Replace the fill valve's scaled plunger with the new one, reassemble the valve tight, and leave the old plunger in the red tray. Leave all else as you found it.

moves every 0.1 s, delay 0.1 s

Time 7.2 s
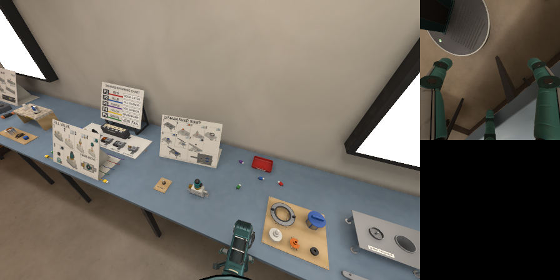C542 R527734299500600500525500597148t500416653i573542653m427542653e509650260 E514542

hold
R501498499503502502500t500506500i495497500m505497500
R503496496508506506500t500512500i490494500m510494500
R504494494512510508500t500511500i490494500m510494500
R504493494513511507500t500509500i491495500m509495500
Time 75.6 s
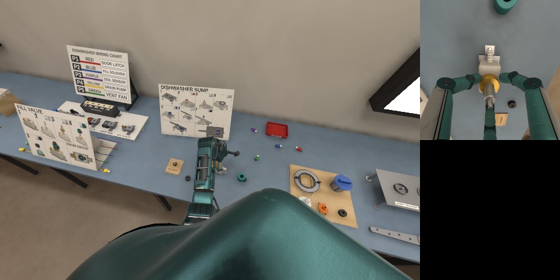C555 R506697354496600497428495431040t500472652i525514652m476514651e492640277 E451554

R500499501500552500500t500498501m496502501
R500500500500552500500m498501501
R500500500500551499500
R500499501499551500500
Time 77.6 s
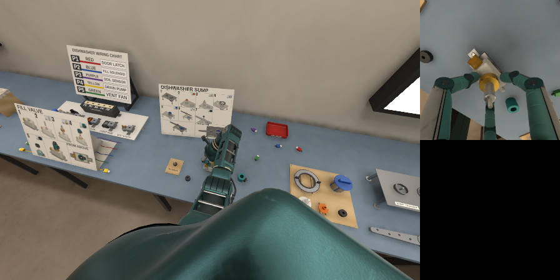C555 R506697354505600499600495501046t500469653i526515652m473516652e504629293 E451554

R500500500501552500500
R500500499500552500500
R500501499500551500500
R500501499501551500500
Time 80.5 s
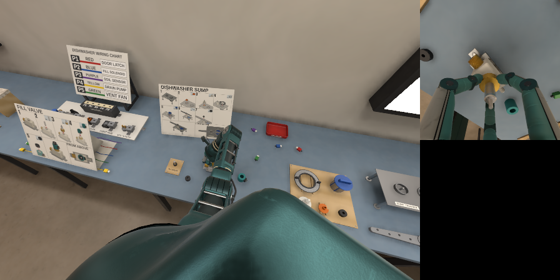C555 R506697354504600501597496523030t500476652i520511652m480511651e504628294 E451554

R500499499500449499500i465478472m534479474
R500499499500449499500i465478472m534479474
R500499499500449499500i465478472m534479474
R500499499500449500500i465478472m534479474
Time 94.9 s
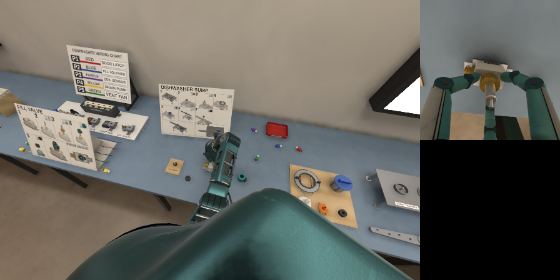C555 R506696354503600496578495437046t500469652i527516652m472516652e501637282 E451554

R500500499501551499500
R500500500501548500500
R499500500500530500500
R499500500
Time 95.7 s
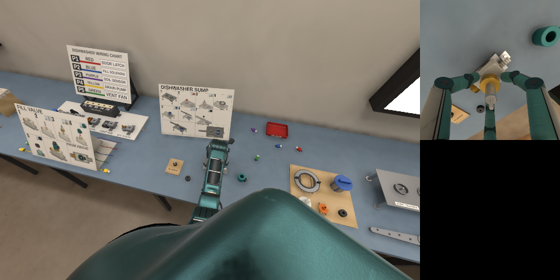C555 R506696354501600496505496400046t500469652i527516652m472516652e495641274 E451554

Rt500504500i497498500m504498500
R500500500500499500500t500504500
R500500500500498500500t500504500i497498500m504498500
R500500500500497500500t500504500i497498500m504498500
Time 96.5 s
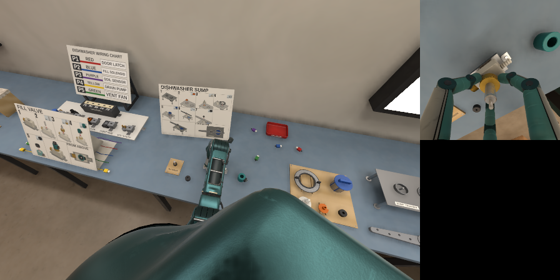C555 R506696354501600495518495402036t500473652i522513652m477513653e496641275 E451554

R499500500500450501500t500525489i473485484m529484483
R500500500500449501500t500533481i464479472m537479472
R500499500500449500500
R500499500500448500500m535480473
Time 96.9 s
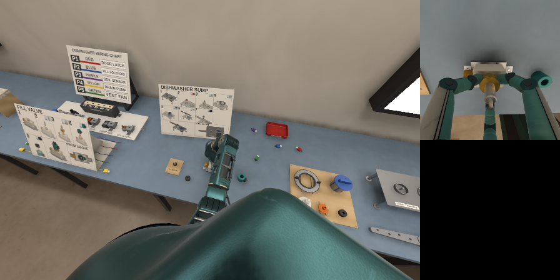C555 R506697354504600497580495440030t500476652i520512651m481511651e500638280 E451554

R500499500500448501500
R500499500500449501500
R500499500500449500500
R499499500500449500500
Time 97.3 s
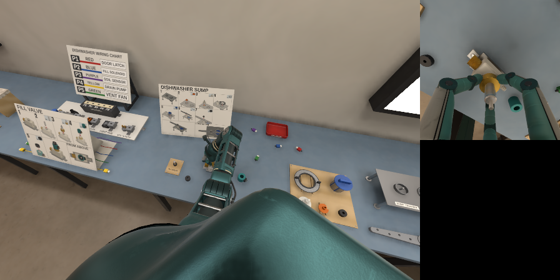C555 R506697354504600501599495513030t500476651i520512651m481511651e504630291 E451554

R499499500499448500500
R499499499499448500500
R499499499500449500500
R499499499500449500500
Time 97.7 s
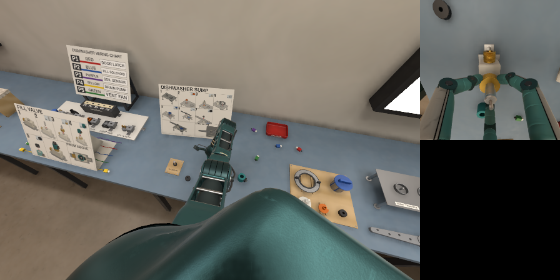C555 R506697354503600504561496579030t500476651i520512651m481511651e503620303 E451554

R500499499500448499500
R500499499500448499500
R500499499500449499500
R500499499500449500500
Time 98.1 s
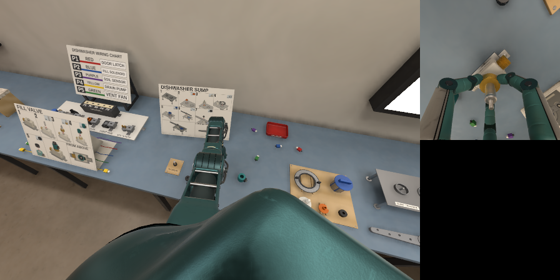C555 R506697354499600505489495599030t500476651i520512651m481511651e498616307 E451554

R500499499500448500500
R500499499500448499500
R500499499501448499500
R500499499501448500500
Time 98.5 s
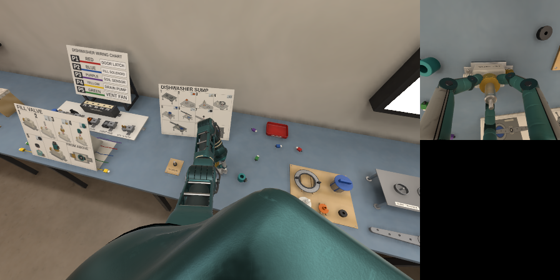C555 R506696354496600502423496563030t500476651i520512651m481511651e493624300 E451554

R500499499501448500500
R500499499501448500500
R500499499501448500500
R500499499502448500500
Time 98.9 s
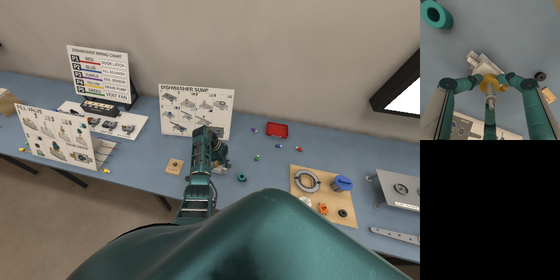C555 R506696354495600498401495491030t500476651i520511651m481511651e490633289 E451554

R501499499502448500500
R501499499501448500500
R500499499501448500500
R500499500502452501500
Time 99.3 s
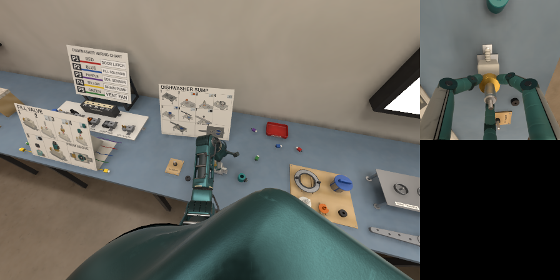C555 R506696354498600495436494424030t500476651i520511651m481511651e492639279 E451554

R501497500502470501500
R501495500
hold
hold
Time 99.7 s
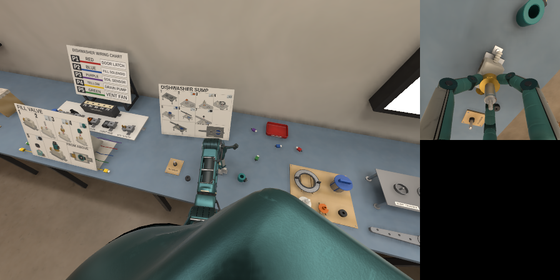C555 R506695354499600495467495406030t500476651i520511651m481511651e494641275 E451554

Rt500529484i468481477m533482476
Rt500523489i474484484m527485484
R500498500i475485485m526486485
R500492500t500522489m526486484
R500485500m526486484
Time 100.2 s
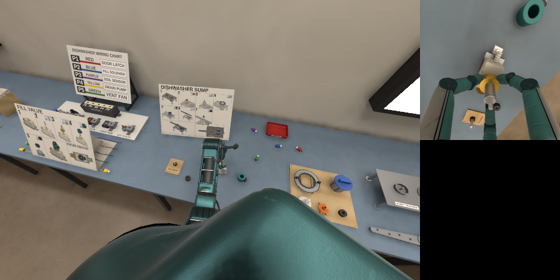C555 R506695354498600496467495406030t500476652i520512651m480511651e494641275 E451554

R500475500500503500500m526486484
R501467498500507500500t500523489m526486484
R505470492500511500500t500526487i472483481m530484480
R509479485500514500500t500529485i468481478m533482477
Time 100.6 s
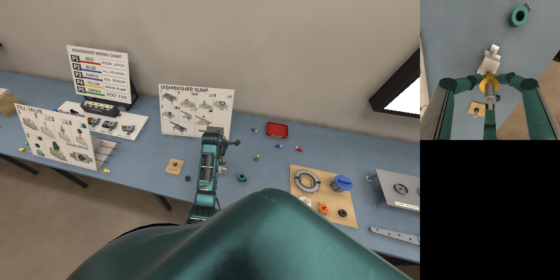C555 R507683353498600496460496408030t500476652i520512651m480511651e494641276 E451554

R513492479499517500500t500531482i465479474m536480473
R516502475499518500500i465479474m536480473
R516510475500518500500i466479474m536480473
R515515476500519500500m536480473
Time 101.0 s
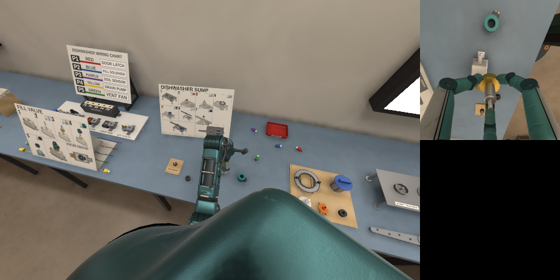C555 R513681344497600497438496422030t500476652i520511651m481511651e494643271 E451554

R514518477499519500500
R513519478499519500500
R513521479500518499500
R513522480500518499500
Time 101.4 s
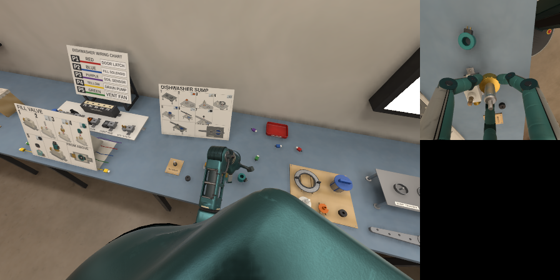C555 R519689334496600498418495443030t500476651i520512651m481511651e494645263 E451554

R512524481499519500500
R511525483500519500500
R508526486500517500500
R506525490500514499500
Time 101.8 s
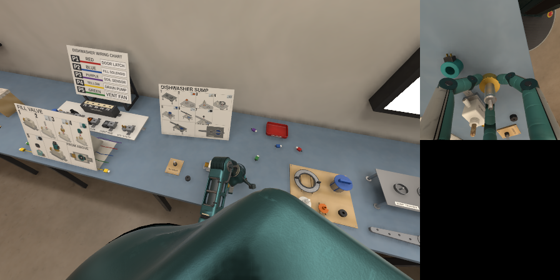C555 R524700326495600499406495468030t500476651i520512651m481511651e494647258 E451554

R504523495500508499500
R501519498500503500500
R500513499
R500508500
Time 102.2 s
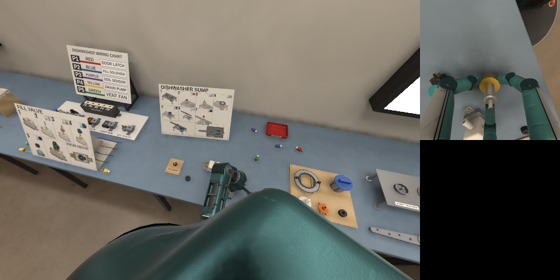C555 R525710324495600499403495478030t500476651i520512651m481511651e494647257 E451554

R500504500
hold
hold
Rt500516493i481488490m520489489
R499501500500501500500t500500501i499500500m501500500
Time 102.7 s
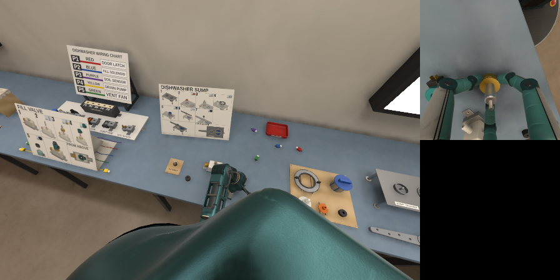C554 R525711324496600499403496478030t500476651i520512651m480511651e494647258 E451554

R499501500500502500500t500499500i501500500m499500500
R500502500t500499500i501501500m499501500
R500502500499501501500t500498499i501500499
R500500500t500497500i501501500m499501500
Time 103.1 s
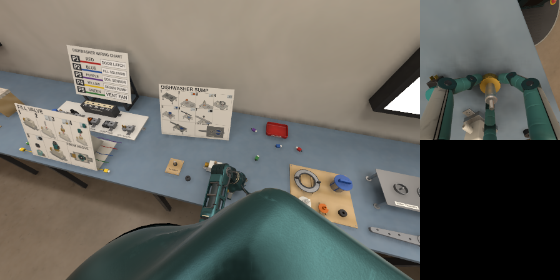C554 R525711325496600499402496480035t500475651i523513652m478513652e494647258 E451554

R500494500500501501500t500495500i502501499m498501499
R500485500500501500500i502501500m498501500
R500473500t500499500m497502500
R499464500t500500501i502501501
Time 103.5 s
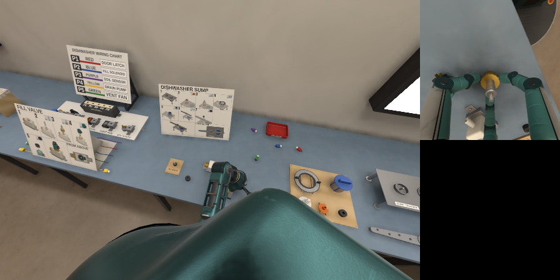C555 R525706324496600499402496481040t500470651i524514651m476514652e494647258 E451554

R499462501t500499501i502501501m497502501
R497464505500501500500
R491469515500500499500
R484475526
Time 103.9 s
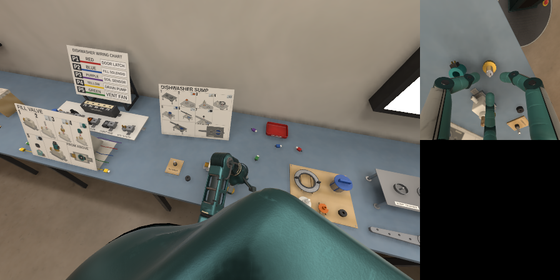C554 R524690326496600500402496482044t500469652i526515652m473515652e494646260 E451554

R477484536499498499500
R473491541500497499500
R474497539500497499500i501501500
R478501535500499499500
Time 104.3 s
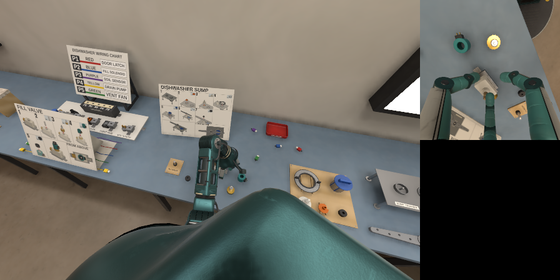C555 R514684342498600499402498479045t500469652i526515652m473515653e493642272 E451554

R482504528501499499500
R486506521
R491507513
R495507507
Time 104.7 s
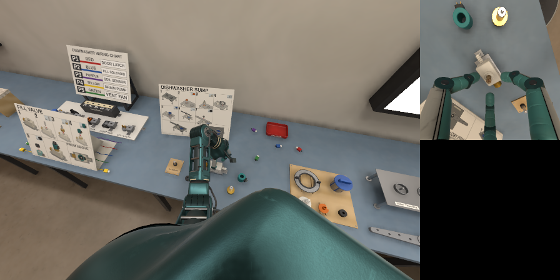C555 R507686353500600499403500477045t500469652i527516652m473515653e490637283 E451554

R498504503
hold
hold
hold
R501503500t500505500i495497500m505497500
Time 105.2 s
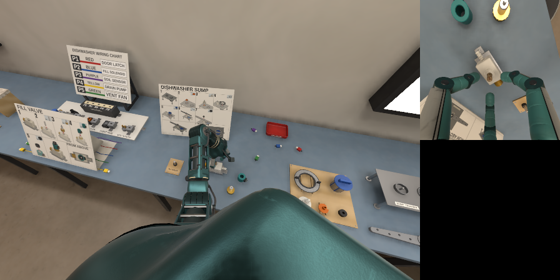C555 R506688354500600500403500477046t500469652i527516652m473515653e489636285 E451554

R501507500500499499500t500510500i490495500m510494500
R501511500t500503499i495497498m506497498
R500512499500500500500t500514495i482490492m519489491
R500510500t500503500i497499500m503498500
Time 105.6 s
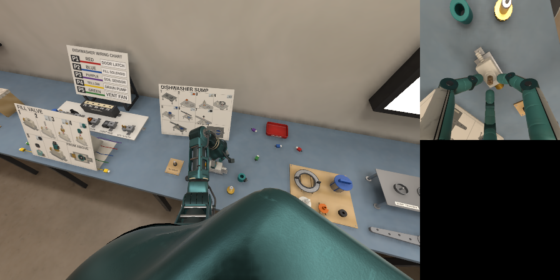C555 R506691354500600500403500476029t500476652i520512651m481511652e489636284 E451554

R500507500t500501502
R500503500t500497502i503502503m497502503
Rt500512495i485491492m515491492
Rt500501501i500500501m498501501
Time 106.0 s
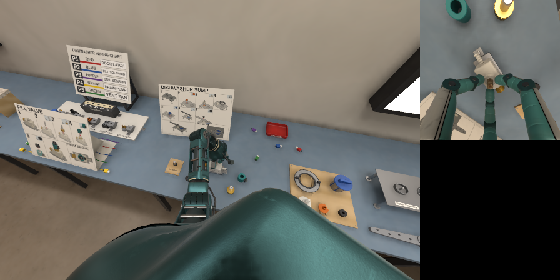C555 R506694354500600500403500477021t500480652i516509651m485509651e489637284 E451554

R500500500t500505498i494497497m505497497
Rt500495503i508504504m491505504
Rt500501502i501501503m499500503
R500500500500501500500t500501502i501500503m499500503
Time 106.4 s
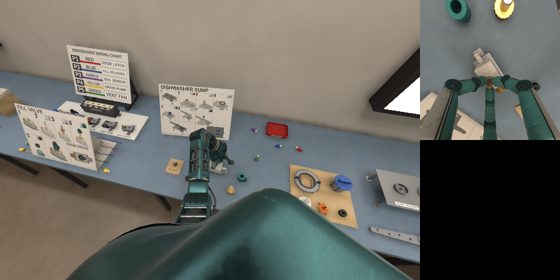C555 R506694354500600500403500477015t500483652i513508651m487508651e489637284 E451554

Rt500505500i497498500m503498500
R499500500500502500500t500506500i495497500m505497500
Rt500506500i495497500m505497500
R500500500500501500500t500501500i498499500m501500500
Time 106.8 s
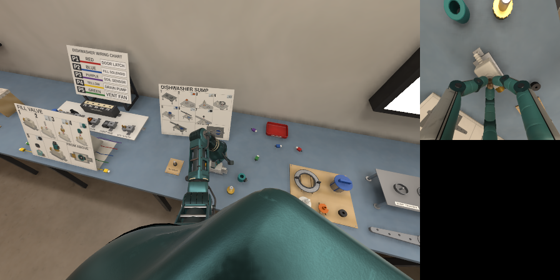C555 R506694354500600500402500479010t500487653i512507653m489507653e489636284 E451554

R500500500500501500500t500504497i494497496m506497496
Rt500509494i489494492m512493492
Rt500513493i485491490m516491490
Rt500512494
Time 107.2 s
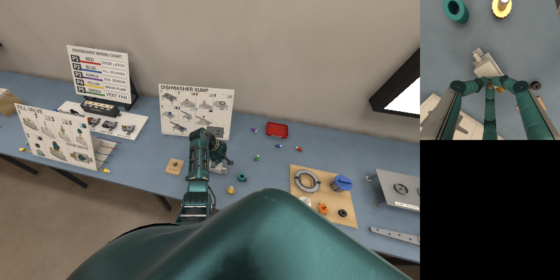C555 R506694354500600500402500480007t500489652i511506652m490506652e489636285 E451554

hold
R500498500
R500493500
R500488500
R498485500500499500500
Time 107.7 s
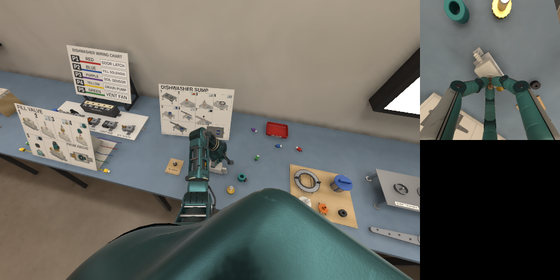C555 R506693354500600500402500480007t500489652i510506652m490506652e489636285 E451554

R493485501500497500500
R482490501500494500500
R472497503500490500500
R463505504499487500500
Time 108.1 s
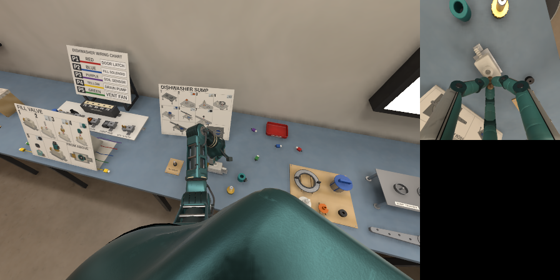C555 R502687355500600500403500475007t500489652i510506652m490506652e488636285 E451554

R458511505500486500500
R458515505500486500500
R463518504500487500500
R469519503500488501500
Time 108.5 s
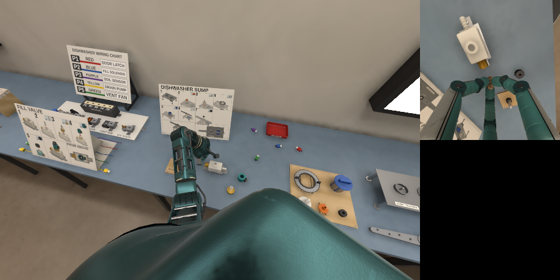C555 R486691357501600500410500456007t500489652i510506652m490506652e482636284 E451554

R476521502500490501500
R484521502501494500500
R491521501501497500500
R497518501
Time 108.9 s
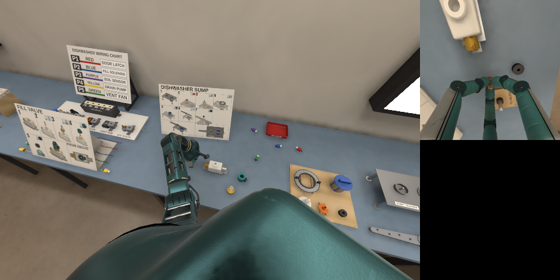C555 R475700358501600499417500444007t500489652i510506652m490506652e477635285 E451554

R500514500
R501510500
R500506500
R500502500
